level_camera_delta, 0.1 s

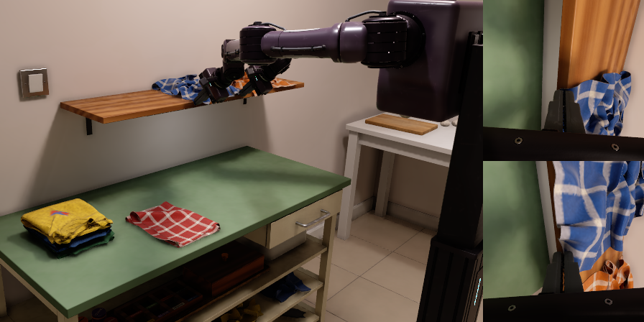R 22 365 1829, -56 64 52, -47 -77 44, 2. L -133 364 1663, -56 64 52, -47 -77 44, 1. Base. Camera 1492, 1 33 94, 100 -4 0

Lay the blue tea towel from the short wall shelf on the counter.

R504496497500500500498 L504496496500500500499 B500500500
